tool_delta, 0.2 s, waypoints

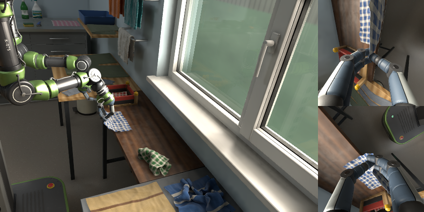R -209 715 1121, 0 100 1, -100 0 10, 0, tips 0 0 143, 12 -1 144, -12 8 147. L -291 704 1301, 53 82 24, -74 58 -34, 0, tips 0 3 144, 12 -3 146, -12 -4 146. Base. Camera 822, 5 48 88, 99 -10 0

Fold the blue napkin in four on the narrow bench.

R512519502500501500501t500526481i500481488m500472485 L501519489498500500501t500471480i500524485m500525486 B500500500
